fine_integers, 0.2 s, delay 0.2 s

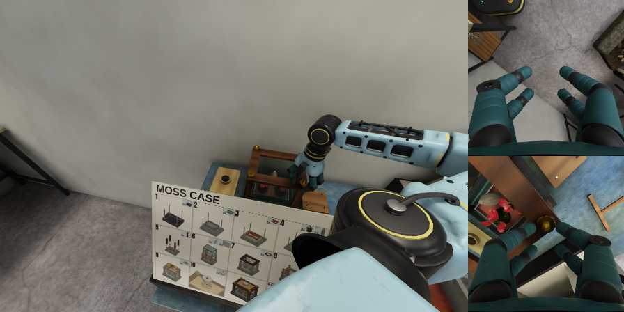R 256 -466 214, 0 0 -100, -100 3 0, 26, tips 19 -21 131, 19 21 131, -19 21 131, -19 -21 131. L 444 393 297, 1 0 -100, 10 100 0, 36, tips 19 26 131, 19 -26 131, -19 -26 131, -19 26 131. Base. Head -39 44. Camera 116 -52 700, 56 -45 -70, -62 -78 0
25629,-46568,21372,-21884,22530,-23,2557,1851,-2077,13129,1857,2100,13084,-1857,2133,13098,-1857,-2132,13072,44385,39271,29698,1530,31328,-8,3561,1876,2563,13118,1857,-2619,13099,-1857,-2610,13133,-1857,2567,13095,0,0,0,-6746,7691

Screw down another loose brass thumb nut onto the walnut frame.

26042,-46529,21259,-19252,24831,-3,1040,1851,-1232,13128,1857,1419,13083,-1857,1280,13097,-1857,-1451,13070,44386,39278,29705,1529,31331,0,3555,1878,2560,13106,1857,-2576,13092,-1857,-2589,13115,-1857,2527,13092,-11,-6,2,-6740,7691
